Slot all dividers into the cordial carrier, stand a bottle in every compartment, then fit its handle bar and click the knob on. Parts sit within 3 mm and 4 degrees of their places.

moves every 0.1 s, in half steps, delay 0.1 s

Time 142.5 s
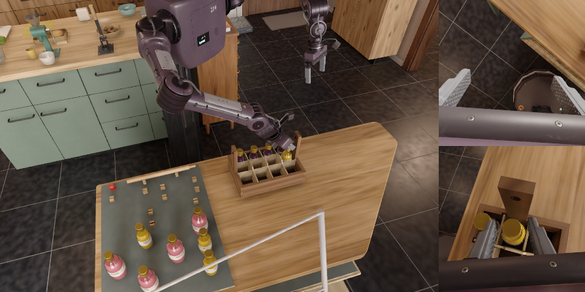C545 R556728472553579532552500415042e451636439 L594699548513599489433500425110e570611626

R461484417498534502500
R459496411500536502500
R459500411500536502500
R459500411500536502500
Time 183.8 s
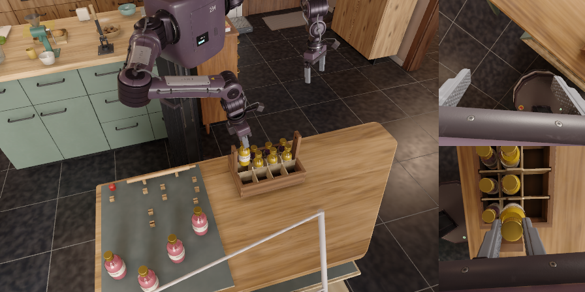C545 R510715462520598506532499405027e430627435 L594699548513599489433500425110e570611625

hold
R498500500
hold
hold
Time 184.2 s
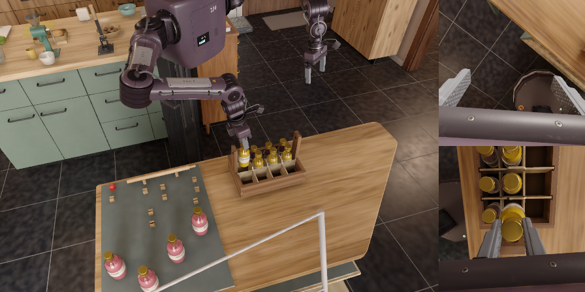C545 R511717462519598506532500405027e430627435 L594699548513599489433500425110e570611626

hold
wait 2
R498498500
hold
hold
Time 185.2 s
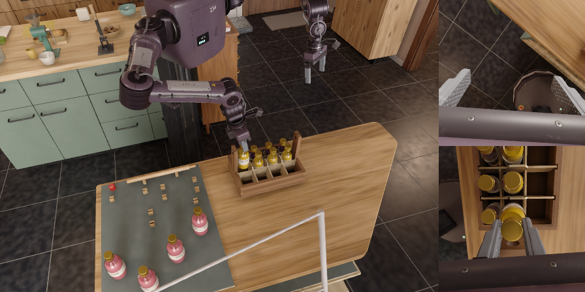C545 R510721462520598507533500406027e430629435 L594699548513599489433500425110e570611626

R498548500
R498552500e516516501
R496548502
R496538502
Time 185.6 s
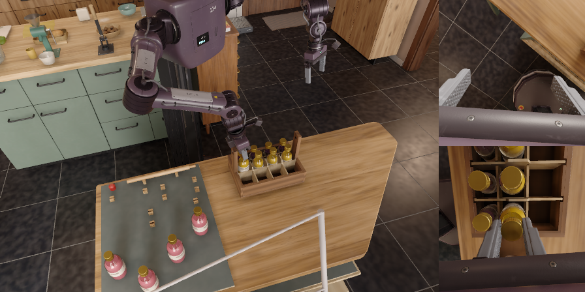C545 R510733462520598507533500406027e432633435 L594699548513599489433500425110e570611625

R496522500
hold
hold
hold
R498500502498500500515
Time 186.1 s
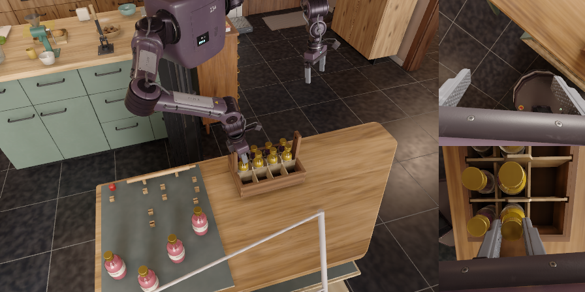C545 R510737462520598508533501406027e433635436 L594699548513599489433500425110e570611626

hold
hold
hold
hold
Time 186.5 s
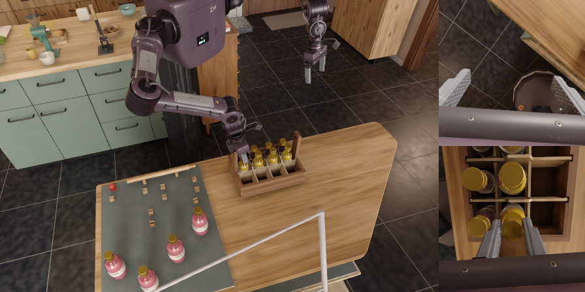C545 R510737462520598507533500406041e433635436 L594699548513599489433500425110e570611625

hold
R498484500
R498458500
R500440492502504498500
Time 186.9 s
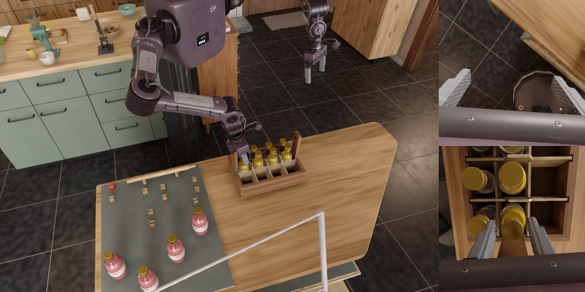C545 R510735462520598507533500406042e432633435 L594699548513599489433500425110e570611625

R503434478502510498500
R511444458500518498500
R514472435500526496500
R513492425502532494500
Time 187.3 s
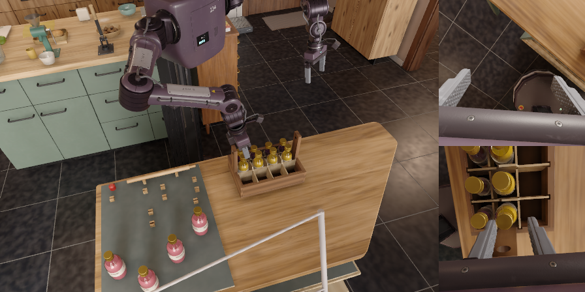C545 R512722456522597505523500403042e428629435 L594699548513599489433500425110e570611625

R505500424502534492500
R498500430500534492500
R488498438500536494500
R480498443498536494500
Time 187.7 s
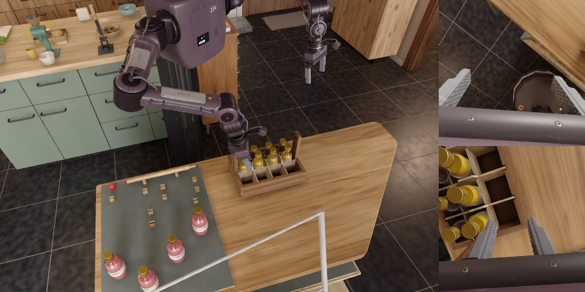C545 R514722439528596500497500400042e423630435 L594699548513599489433500425110e570611626

R474500447498534492500
R468500451498534492500
R462500453498534494500e466494505
R459498457498534492500
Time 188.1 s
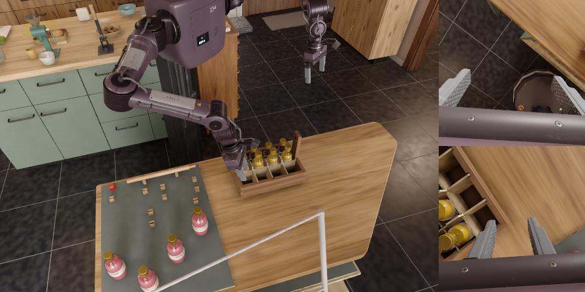C545 R508723427531594491471500404042e415630437 L594699548513599489433500425110e570611626

R455498462496536492500
R449500466496536494500
R449498466496534494500
R447500466496534494500
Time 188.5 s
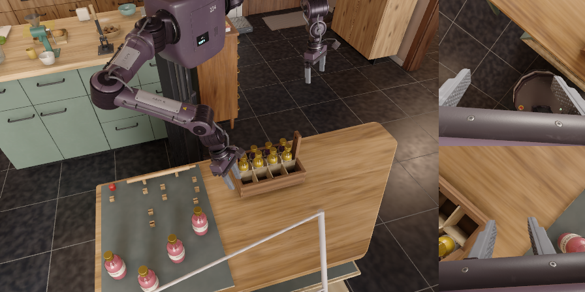C545 R499722420532593481449500414042e407630439 L594699548513599489433500425110e570611625

R447500466496534494500
R447500466496534496500
R445500464494534496500
R445498466494534496500
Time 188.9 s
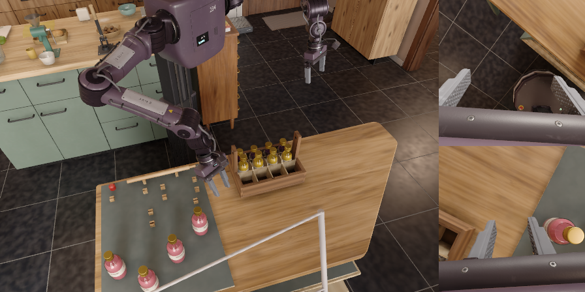C545 R486723410529590469426500433042e396629443 L594699548513599489433500425110e570611625

R445498466494534496500
R447498466494534496500
R445500466494534496500
R451500472494530498500
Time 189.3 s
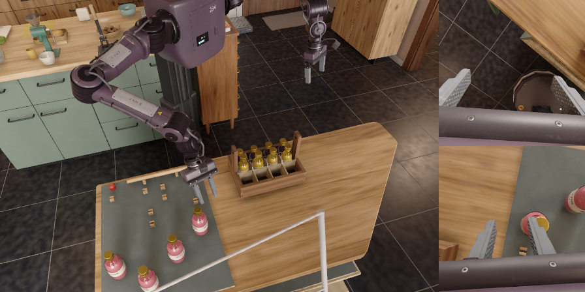C545 R476723403523588459413500451042e392628445 L594699548513599489433500425110e570611625

R461500479496524498500
R476498487496516500500
hold
hold
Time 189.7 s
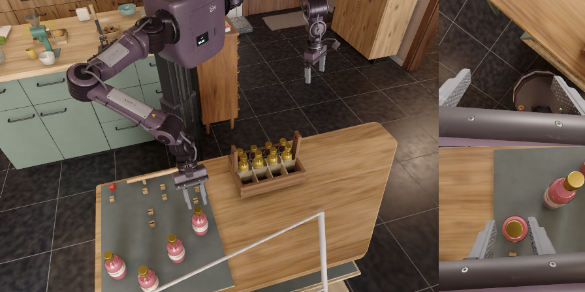C545 R467723398516587453405500468042e390628446 L594699548513599489433500425110e570611625

R500498502500500500500
hold
R498512502
R498536504
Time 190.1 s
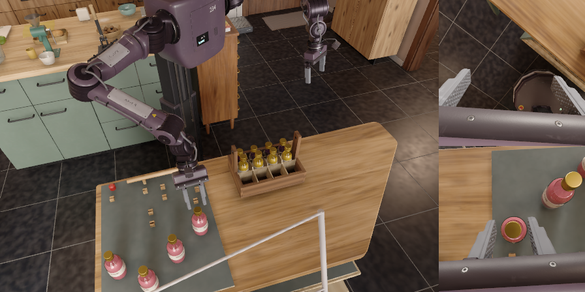C545 R467724398515587452405500469042e390628446 L594699548513599489433500425110e570611625

R498550504
R498552504
R498538502
R500516504
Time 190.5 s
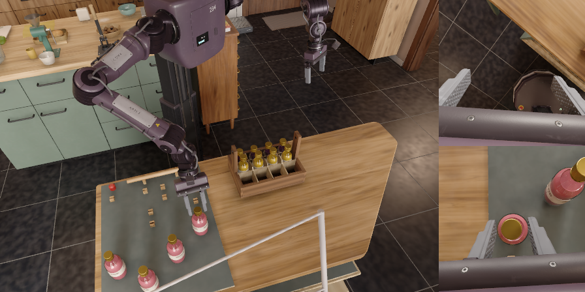C545 R467735398515587452405499469042e394631444 L594699548513599489433500425110e570611625

hold
R498496504
hold
R500498502500500500460
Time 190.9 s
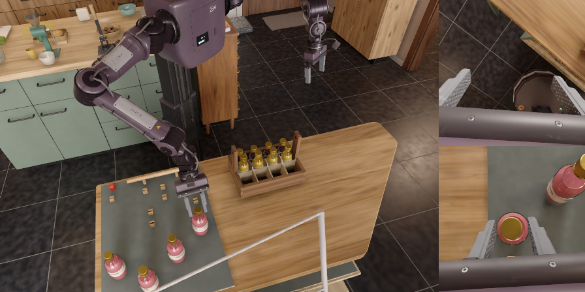C545 R467735398515587452405500469042e394631444 L594699548513599489433500425110e570611625

R500498500500500500460
R500498500500500500460
R498498502
R498498504500500498465
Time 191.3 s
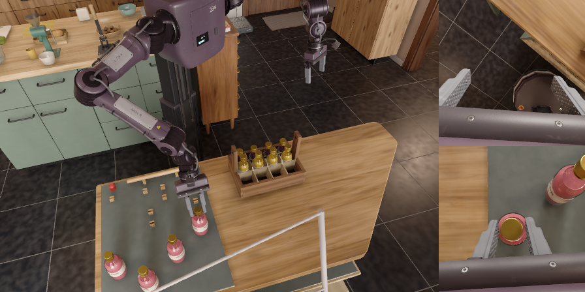C545 R467735398515587452405500469028e394631444 L594699548513599489433500425110e570611625

hold
R500498502500500500500
R500498502
R500488502
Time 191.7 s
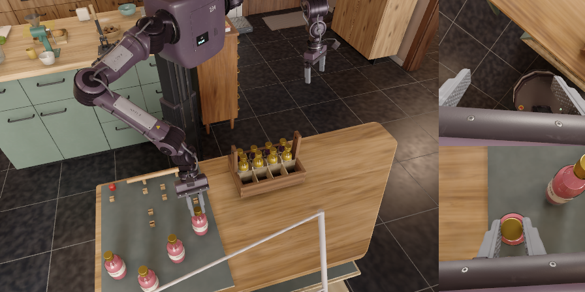C545 R467735398515587452405500469027e394631444 L594699548513599489433500425110e570611625

R498468502
R508456504498498498500
R520462511498494500500
R545470520500490500500
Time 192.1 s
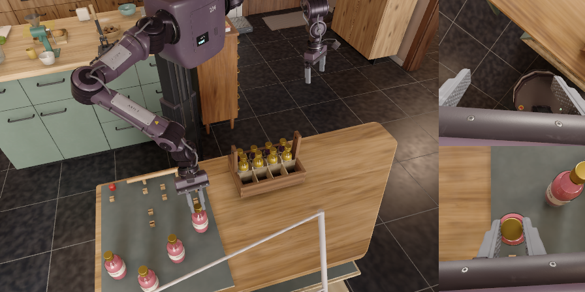C545 R468729399516587453405500468027e392630445 L594699548513599489433500425110e570611625

R573474529500484500500e543500476
R593476539500478500500
R599474539498476498500
R598478543500476498500
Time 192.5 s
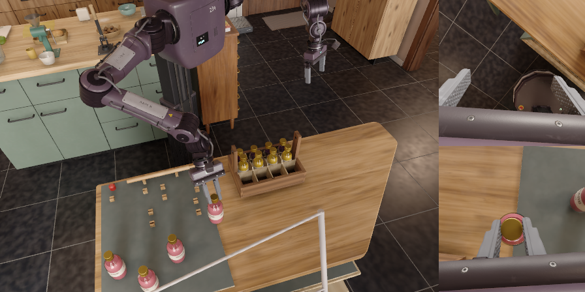C545 R485724405522587455411500455027e399630441 L594699548513599489433500425110e570611625

R594478545500476500500
R594476547500476500500
R592478551500476498500
R592478553498476498500
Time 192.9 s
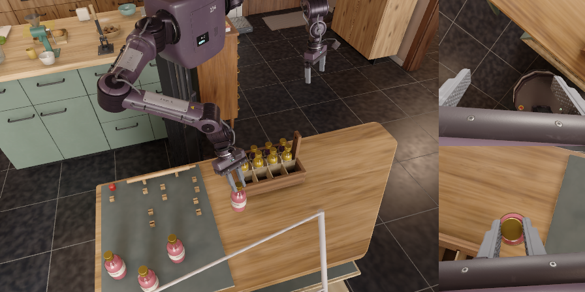C545 R509720416531587461422500438027e416632436 L594699548513599489433500425110e570611626

R590478557498476500500e576500489
R588476561500476500500e578496493
R584478563500476498500e576498501
R580478567500476498500e572500504
